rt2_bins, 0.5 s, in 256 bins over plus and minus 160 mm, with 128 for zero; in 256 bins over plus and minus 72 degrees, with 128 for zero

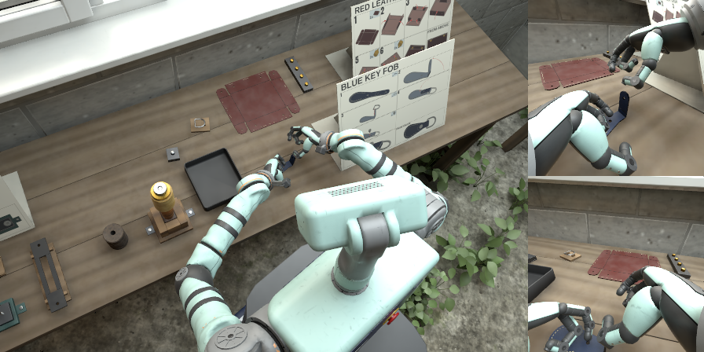R 451 -286 65, 26 60 -76, 92 -40 0, 21, tips 13 16 92, 14 63 92, 6 36 61. L 404 -241 16, -38 -60 -70, -87 49 5, 30, tips 13 -11 91, 12 -71 93, 5 -37 62. Base. Camera 83 270 1199, 27 -34 -90, -65 -76 9

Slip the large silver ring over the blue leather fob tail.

0 205 168 139 120 132 121 163 128 128 128 128 128 128 128 128 128 137 158 124 132 126 101 162 128 128 128 129 129 128 128 128 128 128 128 128
